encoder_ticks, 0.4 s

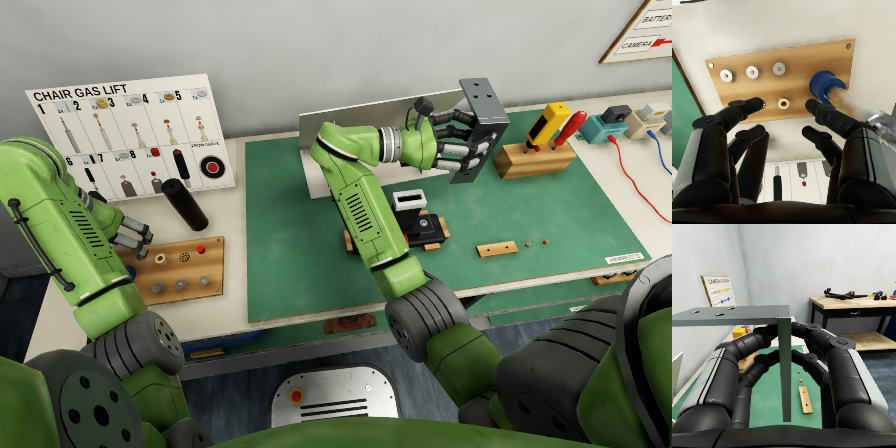R joints -21 -11 63 61 -44 -140 -151, 473 -300 351, 0 -100 0, -100 0 0, 5, tips 19 -9 146, 18 12 146, -18 12 146, -18 -9 146. L joints 30 -17 78 56 105 165 -21, 431 399 152, 0 0 -100, 10 100 0, 46, tips 18 31 147, 18 -31 147, -18 -31 147, -18 31 146. Torso joints 675. Base. Camera 100 -7 745, 50 -5 -86, -10 -99 0
1811,1928,2765,2747,1542,451,330,5,19,-9,146,18,12,146,-18,12,146,-18,-9,146,2389,1858,2941,2691,3242,3922,1814,46,18,31,147,18,-31,147,-18,-31,147,-18,31,146,675,0,0,2048

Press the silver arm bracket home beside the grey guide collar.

1811,1928,2766,2748,1541,451,330,0,19,22,126,18,-32,112,-18,-32,113,-18,34,112,2389,1857,2940,2692,3243,3922,1814,46,18,31,147,18,-32,147,-18,-31,147,-18,31,146,675,0,2,2049
